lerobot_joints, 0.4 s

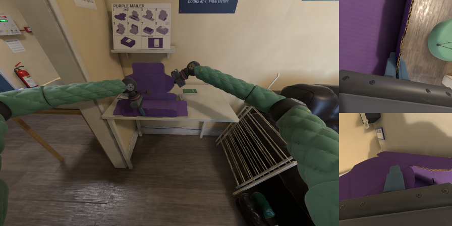R joints 80 30 -74 86 -65 56 45, 887 60 160, 2 82 -58, 1 -58 -82, 0. L joints 89 54 -94 110 96 -72 -35, 735 207 26, 1 -28 -96, -100 -1 0, 3. Torso joints 529. Base. Camera 148 6 501, 78 4 -62, 5 -100 0
{"right_j1.pos": 80.3, "right_j2.pos": 30.2, "right_j3.pos": -74.3, "right_j4.pos": 85.6, "right_j5.pos": -65.0, "right_j6.pos": 56.0, "right_j7.pos": 45.3, "right_grip.pos": 0, "left_j1.pos": 89.2, "left_j2.pos": 53.9, "left_j3.pos": -94.2, "left_j4.pos": 110.2, "left_j5.pos": 96.4, "left_j6.pos": -72.0, "left_j7.pos": -34.9, "left_grip.pos": 2, "t1.pos": 529.0, "forward.pos": 0.0, "left.pos": 0.0, "turn_left.pos": 0.0}

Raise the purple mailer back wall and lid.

{"right_j1.pos": 79.3, "right_j2.pos": 35.5, "right_j3.pos": -74.7, "right_j4.pos": 95.3, "right_j5.pos": -70.1, "right_j6.pos": 50.4, "right_j7.pos": 45.8, "right_grip.pos": 0, "left_j1.pos": 89.0, "left_j2.pos": 52.2, "left_j3.pos": -93.9, "left_j4.pos": 110.1, "left_j5.pos": 96.2, "left_j6.pos": -72.2, "left_j7.pos": -33.8, "left_grip.pos": 0, "t1.pos": 528.4, "forward.pos": 0.0, "left.pos": -0.2, "turn_left.pos": -0.1}
